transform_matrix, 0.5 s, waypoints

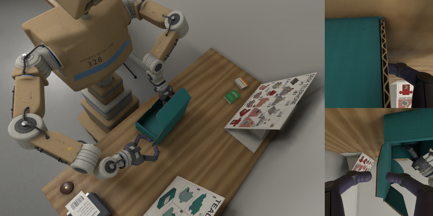R 567 -161 990, 19 85 -50, -97 23 3, 22, tips 0 -20 130, 0 19 131. L 497 99 853, 64 1 -76, -3 100 0, 8, tips 0 14 131, 0 -11 130. Base. Camera 694 -359 1755, -24 40 -88, 76 64 8
right matrix: -0.142 -0.972 0.188 0.567 -0.476 0.233 0.848 -0.161 -0.868 0.031 -0.495 0.990; gripper: 0.022; thumb: 0.000 -0.020 0.130; index: 0.000 0.019 0.131
left matrix: -0.764 -0.028 0.644 0.497 -0.024 1.000 0.015 0.099 -0.645 -0.004 -0.764 0.853; gripper: 0.008; thumb: 0.000 0.014 0.131; index: 0.000 -0.011 0.130
base: 0.000 0.000 0.000

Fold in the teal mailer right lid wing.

right matrix: -0.141 -0.972 0.188 0.567 -0.474 0.234 0.849 -0.151 -0.869 0.031 -0.494 0.986; gripper: 0.008; thumb: 0.000 -0.014 0.130; index: 0.000 0.009 0.131
left matrix: -0.742 -0.028 0.670 0.498 -0.024 1.000 0.016 0.098 -0.670 -0.004 -0.742 0.847; gripper: 0.000; thumb: 0.000 0.003 0.123; index: 0.000 0.007 0.120
